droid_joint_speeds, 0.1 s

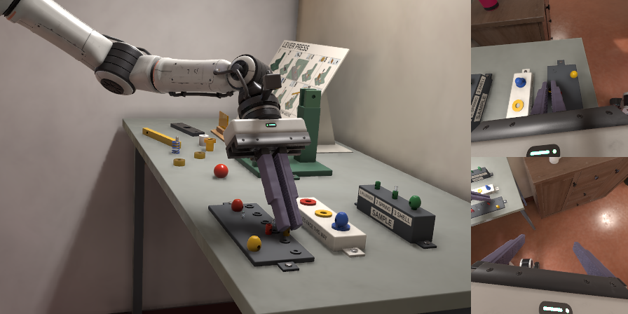R joints 57 124 -19 143 -61 79 44, 285 -359 319, 43 -3 -90, -16 -99 -4, 128. L joints 52 23 -53 72 -108 61 -34, 608 32 33, 27 -58 -77, -91 -42 0, 10. Torso joints 341. Base. Camera 530 -786 325, -1 97 -24, 100 2 6

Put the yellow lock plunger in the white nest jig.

[0.01, 0.00, 0.00, 0.00, 0.00, 0.00, 0.00, 0.00, 0.02, 0.05, 0.00, 0.13, -0.07, 0.02, 0.20, 0.94, 0.000, 0.000, 0.000, 0.00]
